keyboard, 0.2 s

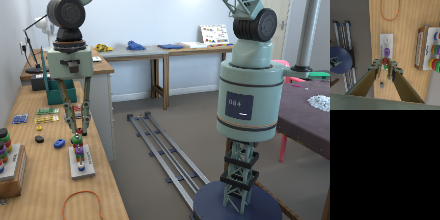R -274 362 821, 0 100 1, -98 0 -21, 20. Base. Camera 485, 0 35 94, 100 0 0

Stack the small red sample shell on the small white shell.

> d11 r1 s44 q4 x9
